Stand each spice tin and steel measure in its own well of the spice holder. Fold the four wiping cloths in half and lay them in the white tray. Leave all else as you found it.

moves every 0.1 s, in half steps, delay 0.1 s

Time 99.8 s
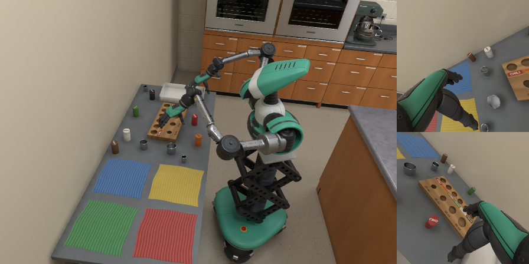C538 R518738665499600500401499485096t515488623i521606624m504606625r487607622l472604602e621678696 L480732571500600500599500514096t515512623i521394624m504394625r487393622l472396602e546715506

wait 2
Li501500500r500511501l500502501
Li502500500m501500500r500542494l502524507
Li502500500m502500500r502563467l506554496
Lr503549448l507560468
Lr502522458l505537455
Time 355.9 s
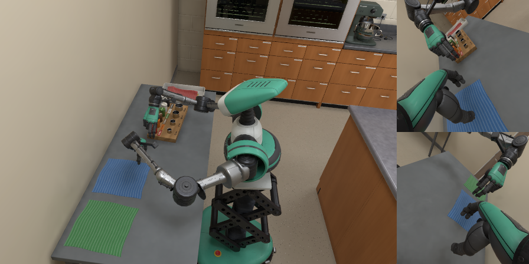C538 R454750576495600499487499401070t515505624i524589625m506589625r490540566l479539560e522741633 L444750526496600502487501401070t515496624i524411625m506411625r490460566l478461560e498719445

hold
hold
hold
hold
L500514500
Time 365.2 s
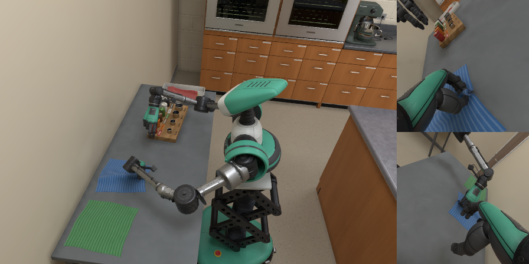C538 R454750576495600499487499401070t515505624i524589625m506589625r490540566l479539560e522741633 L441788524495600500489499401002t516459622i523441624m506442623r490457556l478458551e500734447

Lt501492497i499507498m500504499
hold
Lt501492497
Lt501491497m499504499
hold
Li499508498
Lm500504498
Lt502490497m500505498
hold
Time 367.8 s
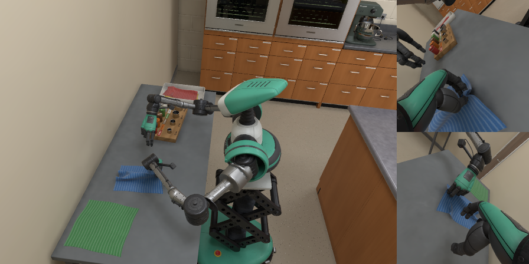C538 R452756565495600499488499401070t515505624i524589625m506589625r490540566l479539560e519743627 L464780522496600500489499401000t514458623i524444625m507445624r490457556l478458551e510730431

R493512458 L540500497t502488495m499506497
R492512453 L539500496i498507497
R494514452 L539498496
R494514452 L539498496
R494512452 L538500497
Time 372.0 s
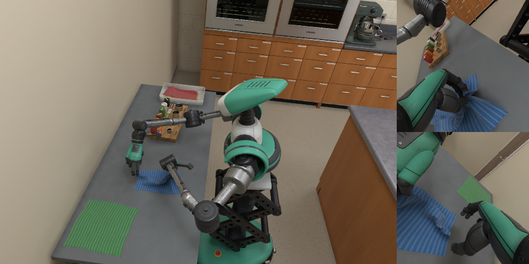C538 R438770524495600499488499401070t515505624i524589625m506589625r490540566l479539560e507741594 L483777519496600500489500401000t514458622i524445625m506445624r490457556l478458551e519728422

R508500497 L514498499
R506498498 L514498499
R506498498 L516500501
R507500500 L516500501
R507500500 L514500499
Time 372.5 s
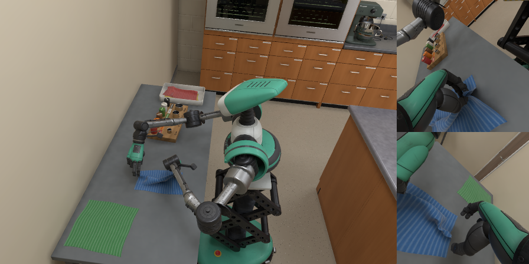C538 R439770523494600500489499401070t515505624i524589625m506589625r490540566l479539560e507742595 L487777519495600500489500401000t514458622i524445625m506445624r490457556l478458551e521727421

R504498499 L512498499
R503498498 L509498498
L506500498
L503500500
hold
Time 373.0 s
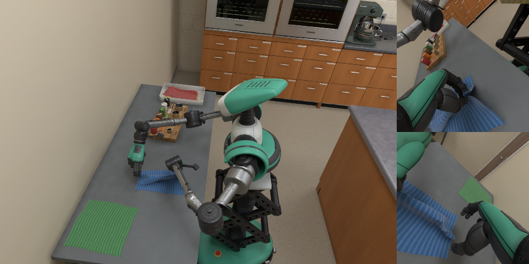C538 R440770523495600500488499401070t515505624i524589625m506589625r490540566l479539560e507742596 L490777519495600500489500401000t514458622i524445625m506445624r490457556l478458551e522727420

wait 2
R502504499497500502500t500495500i500504500m500504500
R501510494494500502500t500490500i500509500m500510500
R500516493490500500500i500509500
R500520490486498501500e508514507
R500522490486500501500e510518507
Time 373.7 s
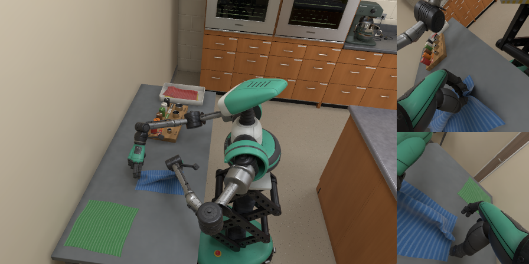C538 R440772522494600496489495401087t515496624i524598625m506598625r490540566l479539560e508744596 L490777519495600500489500401000t514458622i524445625m506445624r490457556l478458551e522727420

R500522490487500502500
R500524490488500501500
R500522493491500502500
R499524496
R502524499
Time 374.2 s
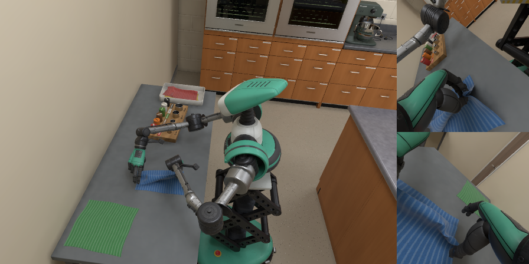C538 R440778519493599484489484402090t515495624i524600625m506599625r490540566l479539560e511749597 L490777519496600500489500401000t514458622i524445625m506445624r490457556l478458551e522727420

R502522499
R500518500
R500514500
R501510502
hold
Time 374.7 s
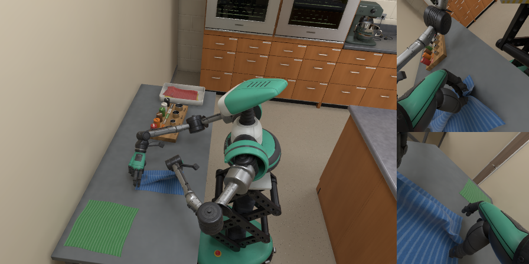C538 R440783519492598484489483402090t515495624i524600625m506599625r490540566l479539560e512751596 L490777519496600500489500401000t514458622i524445625m506445624r490457556l478458551e522727420

hold
hold
R500500500
R500502500
R500504497
hold
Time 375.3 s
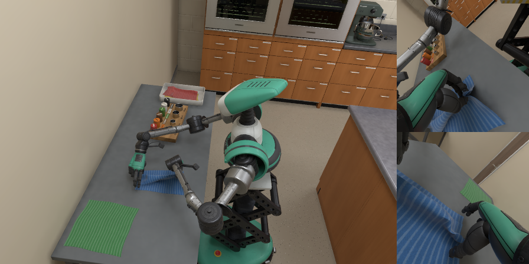C538 R440784519492598484489483402090t515495624i524600625m506599625r490540566l479539560e512752596 L490777519496600500489500401000t514458622i524445625m506445624r490457556l478458551e522727420

R500504500
R500504500
R500504500
R500504500
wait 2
R500504507497500500500t501500501 L501500502
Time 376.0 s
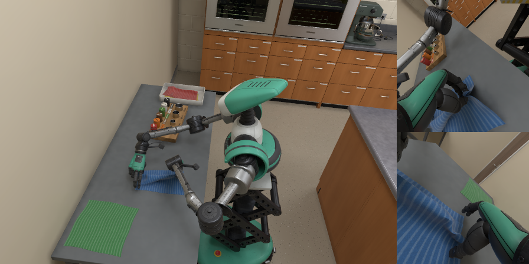C538 R440785518492598484489484402090t514494624i524600625m506599625r490540566l479539560e512752595 L490777519495600500489500401000t514458622i524445625m506445624r490457556l478458551e522727420

R504504515 L501500504
R504504519 L500500507
R504506519t502496499 L500498507
R504506519t502493498 L500498507
R506506521t502491498
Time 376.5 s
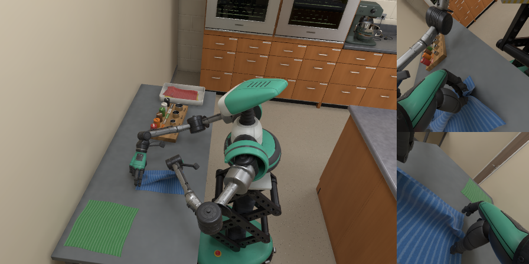C538 R441785521492598483489483402083t514501626i524600625m506599625r490540566l479539560e513753598 L490777520496600500489500401000t514458622i524445625m506445624r490457556l478458551e522727420

R506506521t503489497 L502500506
R504506522t503490497 L500500507
R503506520t503490497 L500500507
R504506519 L499500506
R504506519t502491498 L500498507
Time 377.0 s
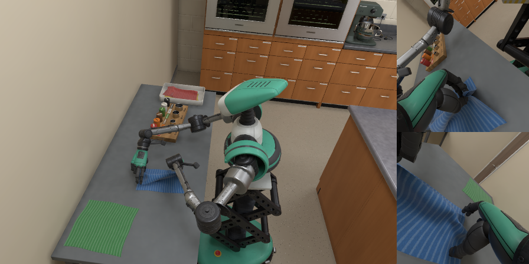C538 R442785525492598484489483402089t516495624i524600625m506599625r490540566l479539560e514754601 L490777522496600500489500401000t514458622i524445625m506445624r490457556l478458551e520728421

R504504522t501492499 L500498507
R504504522 L500500507
R504504519 L500500507
R504504519
R504506519t500497499 L501500504
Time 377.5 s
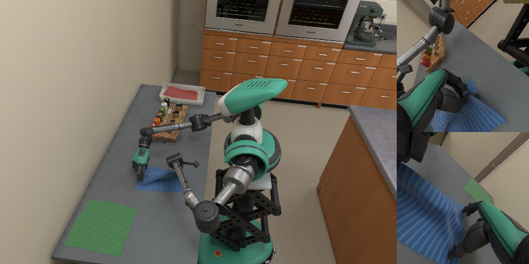C538 R443785530492598484489483402093t516491624i524600625m506599625r490540566l479539560e516755605 L490777523495600500488500401000t514458622i524445625m506445624r490457556l478458551e519728422

R504506519 L502500506
R504506519t500497499 L500500507
R504506515
hold
hold
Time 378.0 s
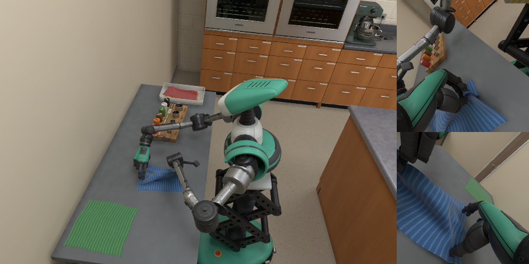C538 R444785533492598484489483402088t514496625i524600625m506599625r490540566l479539560e517756608 L490777524496600500489500401000t514458622i524445625m506445624r490457556l478458551e518728423

Rt502493498
hold
Rt502493498
Rt502493498
Rt502493498 L500500503
hold
Rt502493499
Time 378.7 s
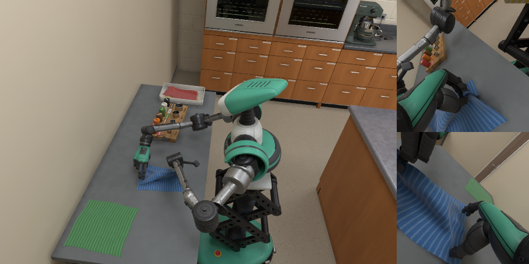C538 R444785533492598484490483402090t514494624i524600625m506599625r490540566l479539560e517756608 L490777524495600500489500401000t514458622i524445625m506445624r490457556l478458551e518728423

hold
Rt503494499
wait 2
R503506510
R505506516t502496499 L500498503
R506506518
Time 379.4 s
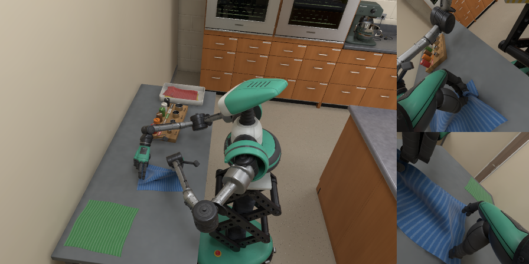C538 R444785534492598484490483402091t515494624i524600625m506599625r490540566l479539560e517756608 L490777524496600501489500401000t514458622i524445625m506445624r490457556l478458551e518728423

R507506520 L501500504
R507506520
R507506520
R507506520 L500500503
R507506520
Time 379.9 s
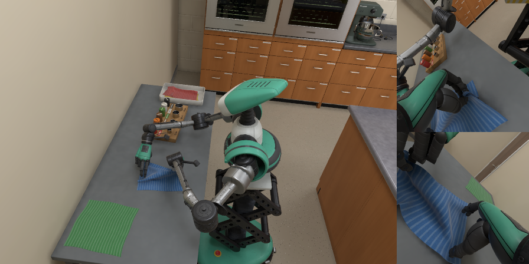C538 R446785538492598484489483402090t515495624i524600625m506599625r490540566l479539560e519757611 L490777525495600501489500401000t514458622i524445625m506445624r490457556l478458551e518729423

R506506518 L500498503
R506506518t502495499 L500498503
R507506520
R507506520 L500500503
R506506518 L501500504
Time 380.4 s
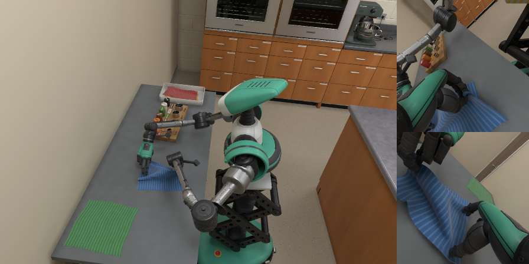C538 R447785541492598484490483402089t515495624i524600625m506599625r490540566l479539560e521758614 L490777526496600500489500401000t514458622i524445625m506445624r490457556l478458551e517729424

R506506518
R504506515t503494499
hold
hold
Rt502493499
hold
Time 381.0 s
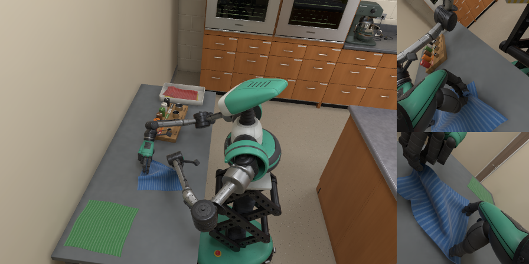C538 R448785544492598484489483402088t515496625i524600625m506599625r490540566l479539560e522758616 L491777526495600500489500401000t514458622i524445625m506445624r490457556l478458551e517729424

R502506509t502492498
R505506514
R505506516t502492498
R505506516
R506506518t501493498
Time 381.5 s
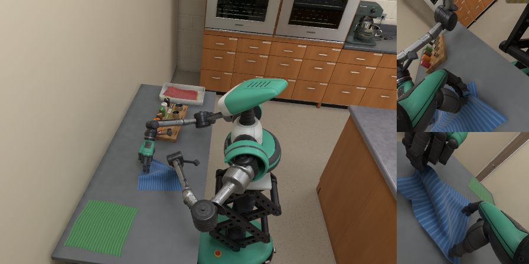C538 R448785545492598484489483402090t516494625i524600625m506599625r490540566l479539560e523758617 L491777526496600500489500401000t514458622i524445625m506445624r490457556l478458551e517729424

R506506515
hold
R502506506
Rt501494498
hold
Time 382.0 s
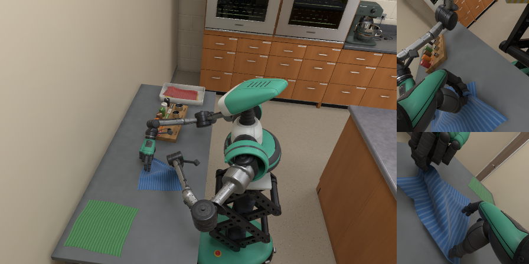C538 R449785547492598484489483402091t515494624i524600625m506599625r490540566l479539560e524759619 L491777526495600500489500401000t514458622i524445625m506445624r490457556l478458551e517729424

hold
R501498504
R501492504t501495499
R499482498502500499500
R497478490504500499500t499503501
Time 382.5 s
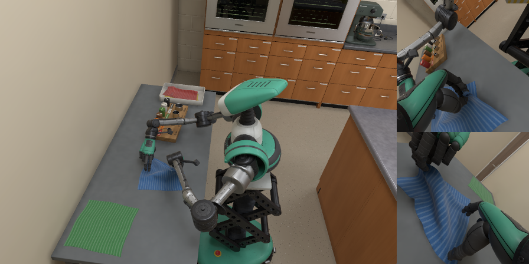C538 R449784548492598484489483402095t516489623i524600625m506599625r490540566l479539560e524758619 L490777526496600500489500401000t514458622i524445625m506445624r490457556l478458551e517729424

R496484478507500500500t499505501
R496492471507500500500t499505501
R494496469509500498500
R496496471509500498500
R496498471509500498500
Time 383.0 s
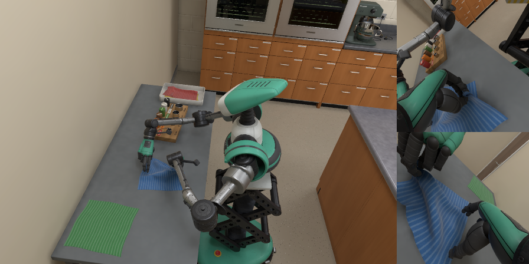C538 R448781543494599490489489401091t515494624i524600625m506599625r490540566l479539560e520755615 L490777526495600500489500401000t514458622i524445625m506445624r490457556l478458551e517729424

R496498471510500500500
R495498474510500500500
R496496478507500500500
R497498482504500499500
R499498488
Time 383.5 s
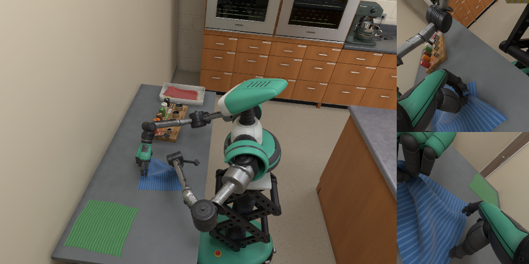C538 R447781536495600498489498401090t515494624i524600625m506599625r490540566l479539560e515752609 L490777526496600500489500401000t514458622i524445625m506445624r490457556l478458551e517729424

R498498494502500499500
hold
hold
hold
R502502503t500506500i500495500m500495500
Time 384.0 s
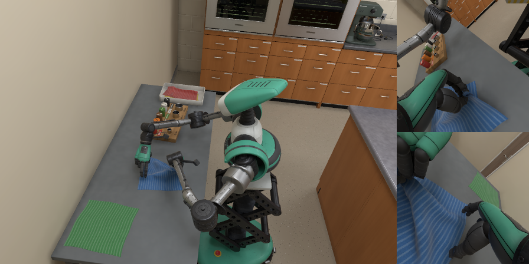C538 R447781534495600500489499401090t515494624i524600625m506599625r490540566l479539560e514751607 L490777526496600500489500401000t514458622i524445625m506445624r490457556l478458551e517729424

R504504505
R504508505t500506500i500495500m500495500
R504508505500502503500t500502500i500499500m500499500
R504510505t500508501i500496500m500496500r500500499l500500499
R505510506t500502500i500498500m500498500r500500501l501500500
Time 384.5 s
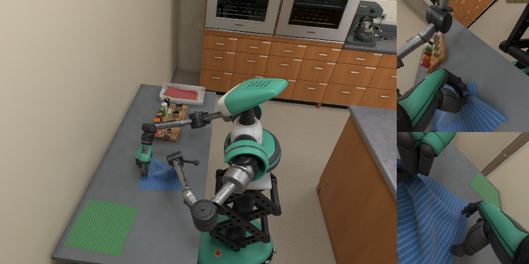C538 R447782535494600499488499401078t515501624i524594625m506594625r490540566l479539560e515752608 L490777526496600500489500401000t514458622i524445625m506445624r490457556l478458551e517729424

R504512505t500506500i500498500m500497500r500501500l501500500
R501512502t500498500m500499500r500500501
R500512500
R500508500t500497500
R500506500
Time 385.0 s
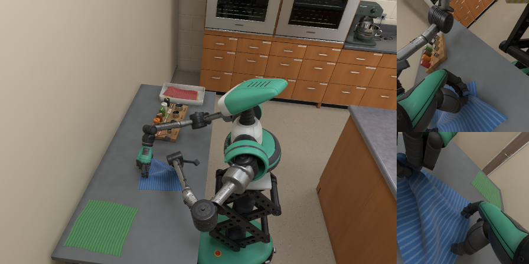C538 R448786536494600500488499401073t515503625i524591625m506591625r490540566l479539559e516754609 L490777526496600500489500401000t514458622i524445625m506445624r490457556l478458551e517729424

R502504499e499496506
R502502499
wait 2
R500500500
R500504500
R500506500
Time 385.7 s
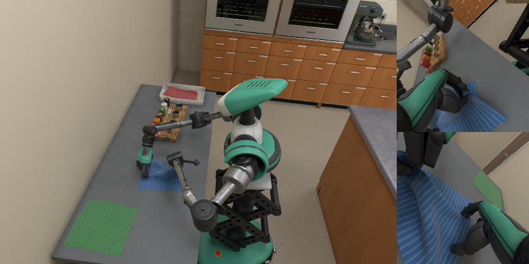C538 R448786536494600500488499401073t515503625i524591625m506591625r490540567l479539559e516754610 L490777526496600500489500401000t514458622i524445625m506445624r490457556l478458551e517729424

R500506500
R500506500
R500508500
hold
hold
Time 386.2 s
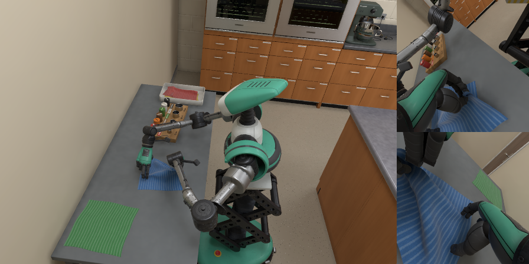C538 R448787536494600500488499401074t515502624i524591625m506590625r490540567l479539559e516754609 L491777526495600500489500401000t514458622i524445625m506445624r490457556l478458551e517729424

Rt500501500
hold
R500506503t501502500m501501500
hold
hold
R500506500i500499500m500501501
hold
R500506500500500500500
hold
R500508500
hold
R500508500502500499500t500503501
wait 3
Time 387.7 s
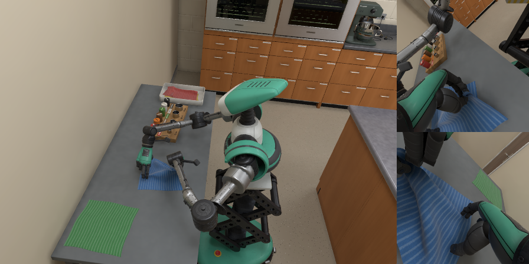C538 R448787536494600500488499401073t515502625i524591625m507590625r490540567l479539559e516754609 L491777526495600500489500401000t514458622i524445625m506445624r490457556l478458551e517729424

Ri500497500m500498500
Rt500507500i500491500m500492500
R501506502t500510500i500488500m500488500
Ri500488500m500488500
R500508503t500510500i500489500m500488500
Rt500510500i500495500m500494500
